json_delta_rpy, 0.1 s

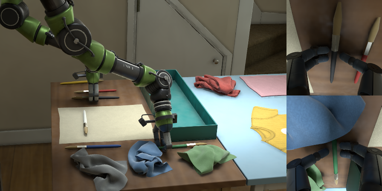R 537 -218 0, 4 0 -100, -7 100 0, 23, tips 0 -20 129, 12 20 130, -12 20 130. L 331 239 0, 0 0 -100, 3 100 0, 23, tips 0 20 128, 12 -20 131, -12 -20 131. Base. Camera 193 -1543 788, 18 90 -39, 98 -18 4

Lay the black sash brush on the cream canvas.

{"right": {"grip": 0.11}, "left": {"grip": 0.11}}
